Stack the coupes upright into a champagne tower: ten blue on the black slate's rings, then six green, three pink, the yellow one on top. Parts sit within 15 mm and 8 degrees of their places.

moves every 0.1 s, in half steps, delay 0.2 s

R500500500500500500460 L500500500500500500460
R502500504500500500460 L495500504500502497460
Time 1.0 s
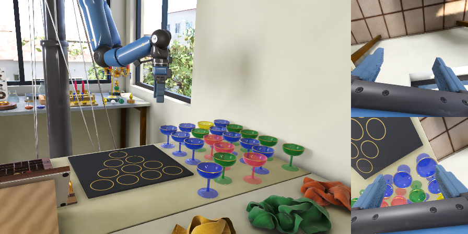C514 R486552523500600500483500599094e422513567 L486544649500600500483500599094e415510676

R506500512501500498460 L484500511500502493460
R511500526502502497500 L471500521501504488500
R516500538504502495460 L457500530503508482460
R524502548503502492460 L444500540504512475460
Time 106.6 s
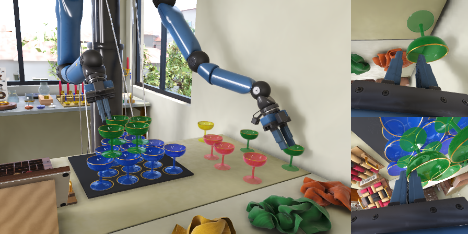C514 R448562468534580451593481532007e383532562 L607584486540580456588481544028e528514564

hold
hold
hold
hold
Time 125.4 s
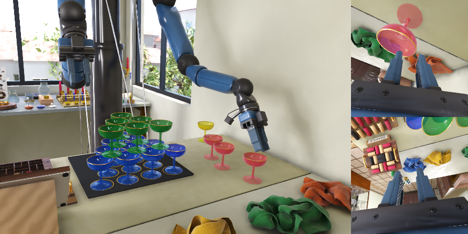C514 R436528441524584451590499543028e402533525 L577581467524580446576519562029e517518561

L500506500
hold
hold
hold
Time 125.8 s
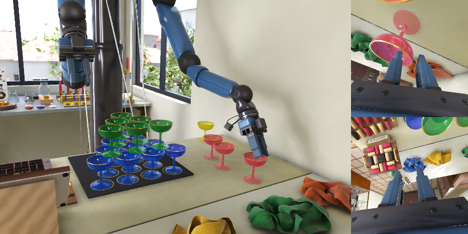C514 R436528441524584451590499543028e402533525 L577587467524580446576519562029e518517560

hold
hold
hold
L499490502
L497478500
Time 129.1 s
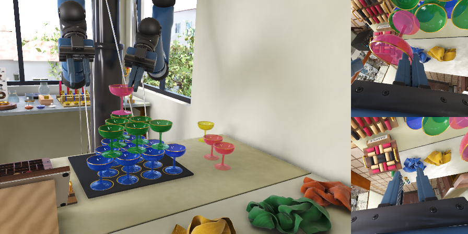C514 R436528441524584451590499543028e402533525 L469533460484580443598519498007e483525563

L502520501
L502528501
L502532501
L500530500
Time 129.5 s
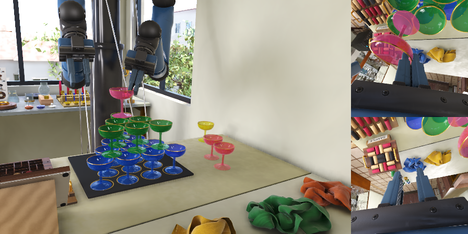C514 R436528441524584451590499543028e402533525 L469536460484580443598519498007e483526564

L500524500502500501522
L499512502
hold
L499500502
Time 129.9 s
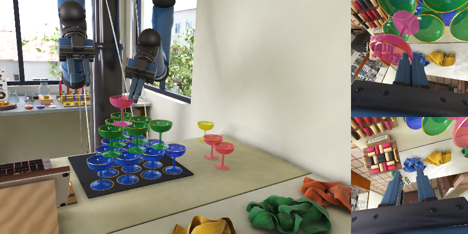C514 R436528441524584451590499543028e402533525 L469542460483581443598519498007e483527567

hold
hold
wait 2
L500490500
L503478502
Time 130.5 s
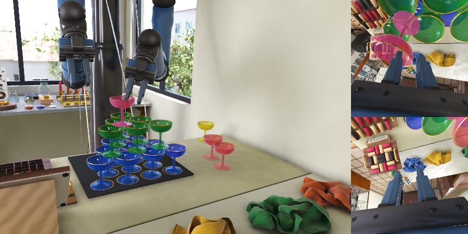C514 R436528441524584451590499543028e402533525 L469542460483581443598519498029e483527567

L512466507498498499500
L523462515498494499500
L549474535500488500500
L576490553502484501500
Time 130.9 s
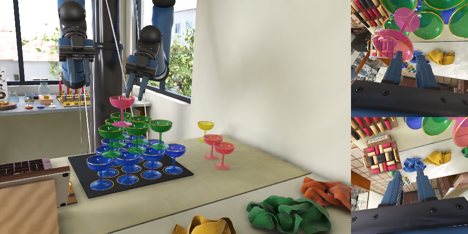C514 R436528441524584451590499543028e402533525 L470538461484580443598519499029e483526566

L588500560500482500500
L588508560500482500500
L588514560500482500500
L586518558500482500500
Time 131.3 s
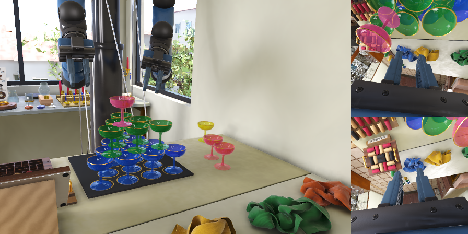C514 R436528441524584451590499543028e402533525 L485535471490580441598519510029e487529573

L585526557500482500500
L582534555501484498500
L578544552501484498500
L575554550500484500500
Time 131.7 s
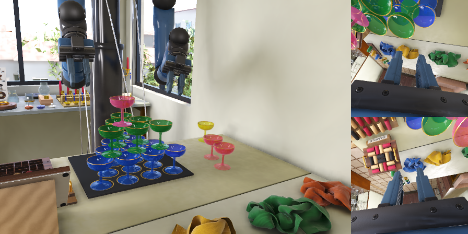C514 R436528441524584451590499543028e402533525 L504539484498580440595520523029e489533586

L569562548500486500500
L568566547501486498500
L569562548500484497500
L571558549498484499500
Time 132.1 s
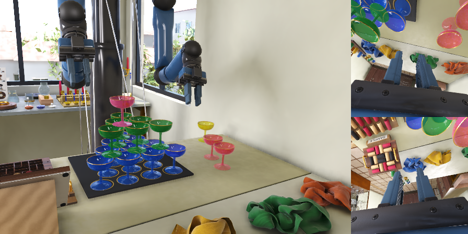C514 R436528441524584451590499543028e402533525 L521551495504580441592520533029e488534597

L572556550500486500500
L572554550501486498500
L561546542501486498500
L547538534500488500500
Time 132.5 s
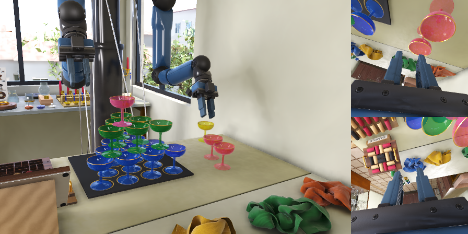C514 R436528441524584451590499543028e402533525 L537564506511580441588520544029e485535604

L531526521500492500500
L517514513
L510504507
hold
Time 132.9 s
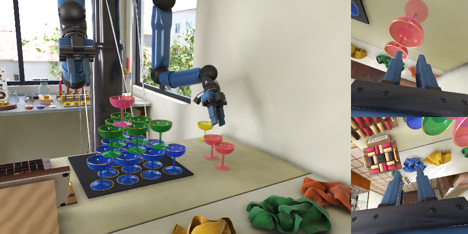C514 R436528441524584451590499543028e402533525 L548573514516580442584520551029e483535605

hold
hold
L501514496
L503528492500498500500
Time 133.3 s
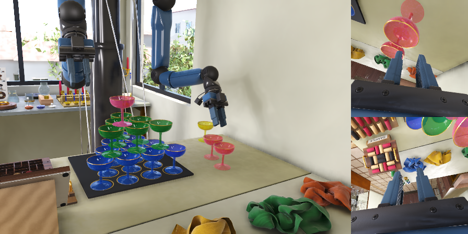C514 R436528441524584451590499543028e402533525 L549574515516580443584519551029e483535605

L503540492
L504548495
L501544498
L500532500500500500472
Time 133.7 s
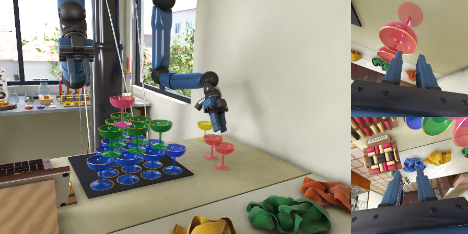C514 R436528441524584451590499543028e402533525 L549581513517580443583519552029e484535605

L500518500
hold
L500500500
hold
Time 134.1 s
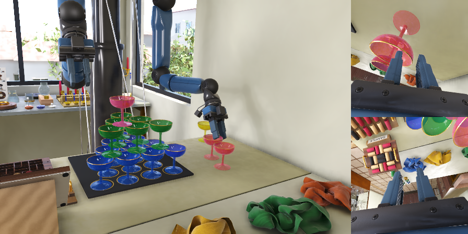C514 R436528441524584451590499543028e402533525 L550587513517580443583519552029e484535604

hold
hold
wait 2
L500490500
L500478500
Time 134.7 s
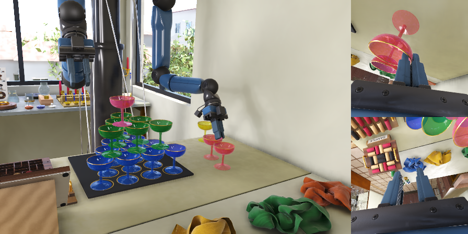C514 R436528441524584451590499543028e402533525 L550587513517580443583519552007e484535604

L498458499
L494438501
L487418497500504500500
L478406493500506500500
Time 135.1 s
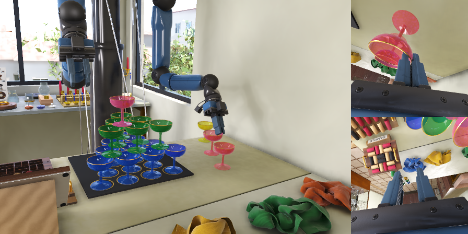C514 R436528441524584451590499543028e402533525 L549580513517581443583519552007e484535604

L461406488500508500500
L444416485500512500500
L426430479499516502500
L414444474499518502500
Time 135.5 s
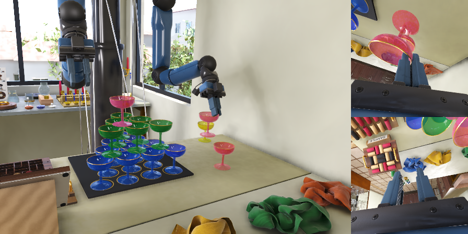C514 R436528441524584451590499543028e402533525 L543561511514581443586519548007e485535604

L408454472497520500500
L406460468497520500500
L407460467500520500500
L408456465500520500500
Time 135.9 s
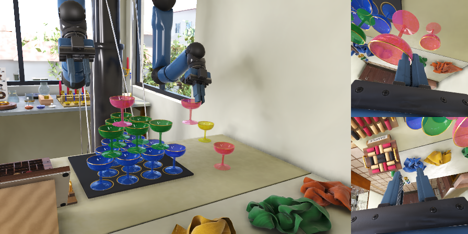C514 R436528441524584451590499543028e402533525 L524549506506580441592519535007e485535604

L409456461499520502500
L408460460499520502500
L406466461499518502500
L405472460499518502500
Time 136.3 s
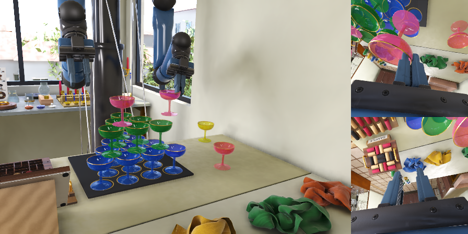C514 R436528441524584451590499543028e402533525 L504540498498580441596518522007e486534600

L403478459500520503500
L406482461502520501500
L419488468500516500500
L434492475499512502500
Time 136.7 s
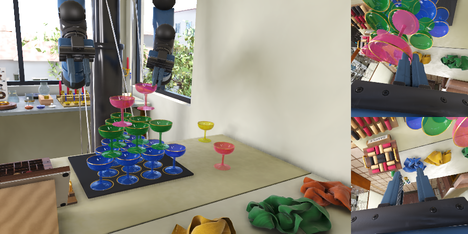C514 R436528441524584451590499543028e402533525 L482535489489581442598519508007e486534590

L457494484499510502500
L474494491
hold
L498498499
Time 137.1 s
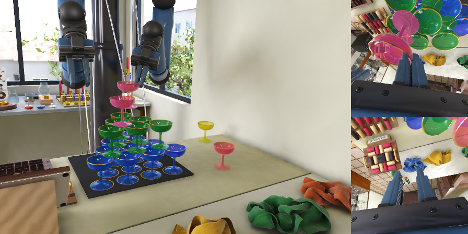C514 R436528441524584451590499543028e402533525 L470533484484581443598519499007e484532583

hold
hold
L500508497
L499518492499502502500
L500528490
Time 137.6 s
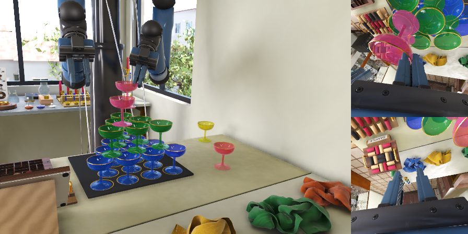C514 R436528441524584451590499543028e402533525 L469533483484581443598519499007e483532582

L500534493
L500530497
L500522500500500500521
L500512500
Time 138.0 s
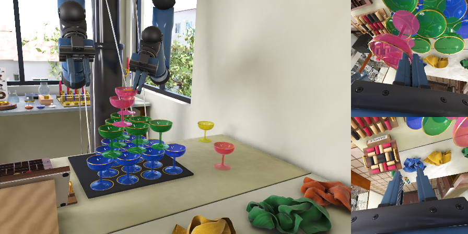C514 R436528441524584451590499543028e402533525 L469539481483580443598519498007e484532584

L500504500
hold
hold
hold
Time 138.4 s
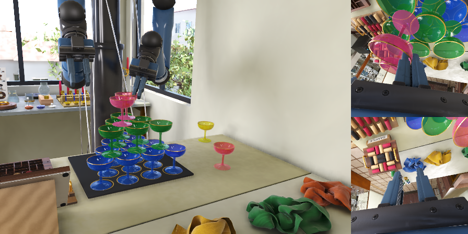C514 R436528441524584451590499543028e402533525 L469542481483580443598519498012e484533585

hold
hold
R513500503499498502500 L499492502
R530502507499494502500 L500482503
R551504516498492503500 L505468504500498500500
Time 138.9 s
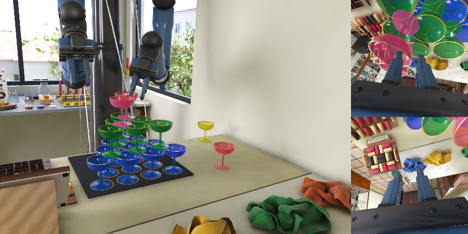C514 R436528441524584451590500543028e402533525 L469542481483580443598519498028e484533585

R569504522496490505500 L512460511498494499500
R585506527496486505500 L530470533498486496500
R594508529498484503500 L550486556498478493500
R599510532498482503500 L560496566496474492500
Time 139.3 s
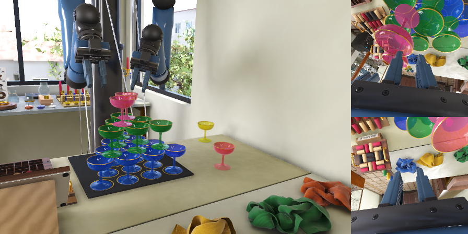C514 R449529444525583451587503549028e405533526 L471535483486580442598519502028e484532584

R599514535496482502500 L562502567497472490500
R595518537497484500500 L560508566499472492500
R592522538497484500500 L559512565499474492500
R591528539497482500500 L560514563500474490500
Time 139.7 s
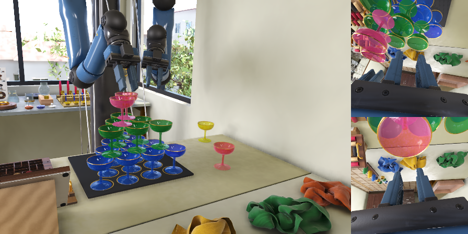C514 R471532452529583452580507560028e410532527 L484535498503579439597513521028e485534597

R588534542499484502500 L560518563500472490500
R586538546499484502500 L559524565500472490500
R583540546497484500500 L557530564500474490500
R582544545497484500500 L555538560501476488500
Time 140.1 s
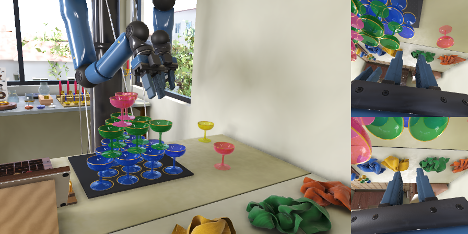C514 R491539461533583455572509569028e415531528 L497539512521578441591507541028e485534614

R582546545497484500500 L552546557503476490500
R580546546497484500500 L550552553502476491500
R580546546497484500500 L548554552502478491500
R580544546497484500500 L547552554503478490500
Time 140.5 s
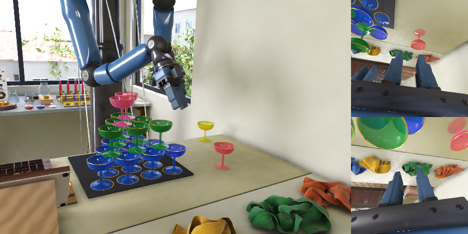C514 R509549471538582457563511577028e420531530 L509548526537576447582499557028e484531630

R580546543499486502500 L549548555503478490500
R580544543497486500500 L552546557503478492500
R582544545497484500500 L553546558503476492500
R582544545496484502500 L553544558504476491500
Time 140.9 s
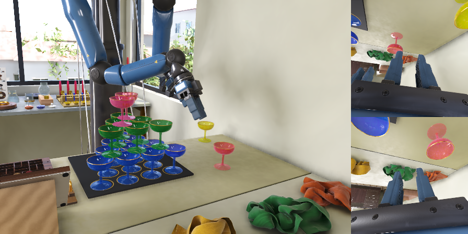C514 R525558480541582459555514583028e428528531 L519558536549574455573494568028e480526641

R578542542496484502500 L550542556507476490500
R568538537497486500500 L544536548507480490500
R554530528497490500500 L534528538506484492500
R534520518497494500500 L522520527505490494500
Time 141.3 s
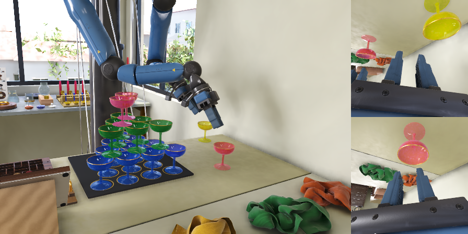C514 R545569491545581462543517589028e440523532 L532569550562572469557486581028e474524645

R520510510498496499500 L513512515502494497500
R508504503
hold
hold
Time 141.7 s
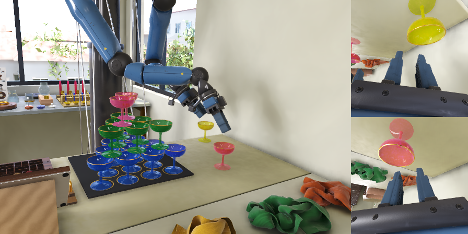C514 R552573495546580463539519590028e447519532 L537573555567571476551481584028e470524644

hold
R500500500
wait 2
R504514498
R508528496
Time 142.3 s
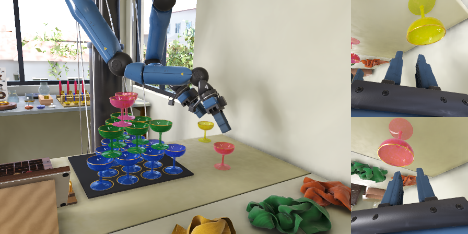C514 R552574495547580463539519590028e447519532 L536573555567571476551481584028e470524644

R506540495
R504546498
R502542501
R500532500500500500472 L499500502
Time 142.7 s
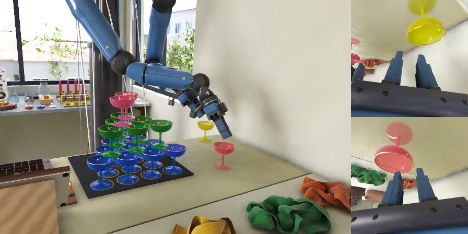C514 R553581494546580463539519590028e449517532 L537573555567571476551481584028e470524644

R500518500
R500508500
hold
hold
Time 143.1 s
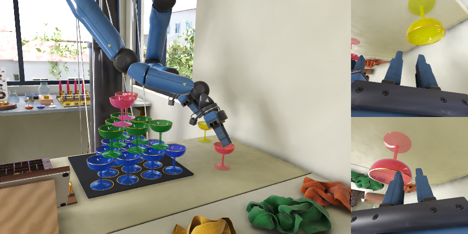C514 R554587494546580463539519590018e452515531 L536573555567571476551481584028e470524644

hold
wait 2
R500490500
R497478500
R494460501
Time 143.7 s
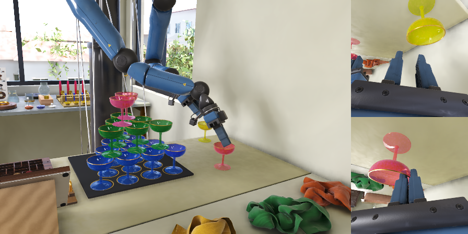C514 R554587494546580463539519590007e452515531 L536573555567571476551481584028e470524644

R488444499
R475428493
R460418490499502502500
R450416490499504502500
